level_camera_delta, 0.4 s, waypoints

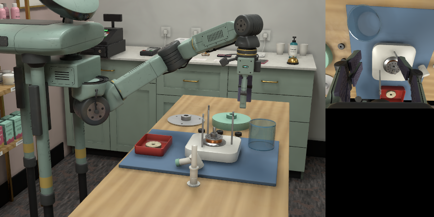R 270 379 1402, -1 100 0, -23 0 -97, 73. Base. Camera 564, 0 28 96, 100 0 0

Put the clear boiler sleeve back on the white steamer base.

R574562523500486499530 B500500500
